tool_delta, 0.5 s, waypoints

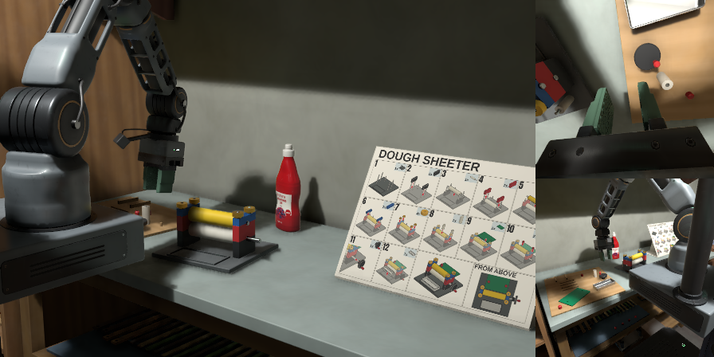R -242 372 1588, -11 99 -13, -74 0 67, 35. Base. Camera 483, 0 22 98, 100 0 0

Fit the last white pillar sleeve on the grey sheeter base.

R477568529503500478500 B500500500
